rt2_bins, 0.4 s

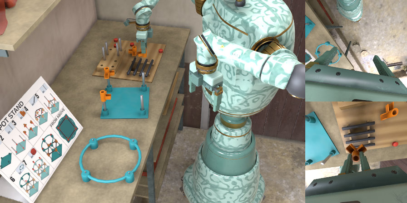R 281 -421 155, 0 0 -100, -52 -85 0, 22. L 313 252 379, 0 0 -100, -23 97 0, 110. Base. Camera 807 1109 1228, -26 -71 -66, -93 37 -4

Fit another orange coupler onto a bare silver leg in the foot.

0 152 196 145 128 128 107 255 128 128 128 128 128 128 0 128 128 128
